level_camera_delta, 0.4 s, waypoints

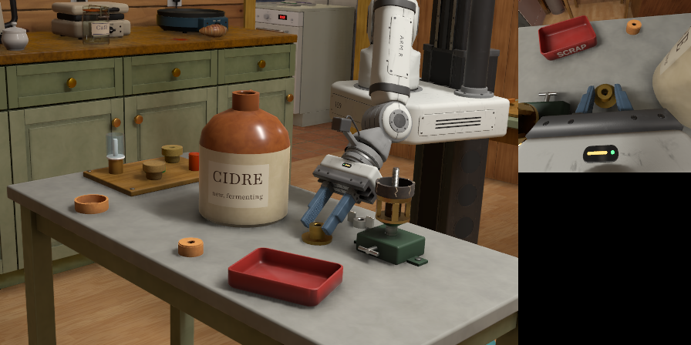R 110 424 1210, -54 66 -52, -70 -1 72, 36. Camera 455, 1 27 96, 100 -3 0

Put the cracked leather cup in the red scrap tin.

R503462501500499500541
